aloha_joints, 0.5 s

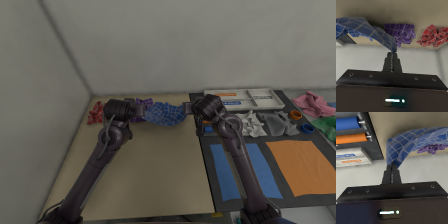R joints 12 8 -16 117 -27 -84 43, 562 -105 1002, 68 8 -73, -8 100 4, 2. L joints 10 15 -25 122 20 -85 9, 549 144 1002, 68 -1 -73, 0 100 -1, 2. Torso joints 757. Base. Head 0 49. Camera 132 1 1465, 66 0 -75, 0 -100 0
[0.170, 0.262, -0.437, 2.124, 0.351, -1.486, 0.160, 0.02, 0.211, 0.137, -0.274, 2.049, -0.477, -1.461, 0.749, 0.02, 0.757, 0.000, 0.000, 0.000, 0.001, 0.849]

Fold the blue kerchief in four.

[0.155, 0.304, -0.357, 2.288, 0.346, -1.494, 0.120, 0.03, 0.220, 0.131, -0.251, 2.197, -0.469, -1.478, 0.737, 0.03, 0.757, 0.000, 0.000, 0.000, 0.001, 0.849]
